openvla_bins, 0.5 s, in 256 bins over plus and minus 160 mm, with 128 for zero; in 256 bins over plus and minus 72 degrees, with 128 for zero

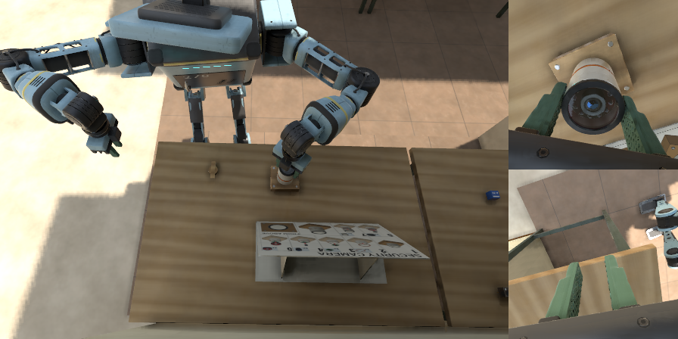R -438 -65 956, -2 41 91, 7 -91 41, 27. L 112 -2 1009, -2 41 91, 80 56 -23, 58. Base. Camera 1016, 2 -41 -91

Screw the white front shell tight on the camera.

128 128 128 128 128 128 62 128 128 128 130 97 59 170 128 128 128
